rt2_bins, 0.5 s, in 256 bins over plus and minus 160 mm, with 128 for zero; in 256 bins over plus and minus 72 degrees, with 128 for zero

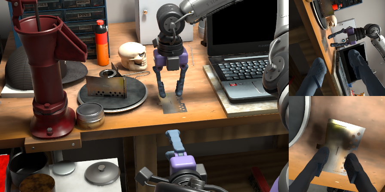R 251 -570 39, 0 0 -100, -100 0 0, 28. L 300 -259 81, 0 -100 0, 0 0 100, 40. Camera 450 561 701, -10 -86 -51, -99 13 -3

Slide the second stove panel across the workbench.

0 126 143 109 128 128 128 183 128 128 128 128 128 128 153
